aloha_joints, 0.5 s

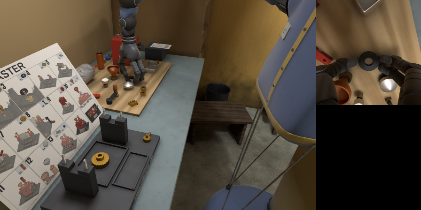R joints 112 40 -126 112 -65 8 15, 705 -247 821, -1 -1 -100, -81 59 0, 55, tips 0 -40 164, 15 39 165, -15 38 166. Torso joints 608. Camera 420 673 1293, 13 -83 -55, -98 -18 3
[1.957, 0.693, -2.202, 1.962, -1.127, 0.133, 0.263, 0.36, 0.000, -0.040, 0.164, 0.015, 0.039, 0.165, -0.015, 0.038, 0.166, 0.608]

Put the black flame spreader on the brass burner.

[1.956, 0.693, -2.202, 1.962, -1.127, 0.133, 0.262, 0.30, 0.000, -0.035, 0.159, 0.015, 0.033, 0.160, -0.015, 0.033, 0.160, 0.608]
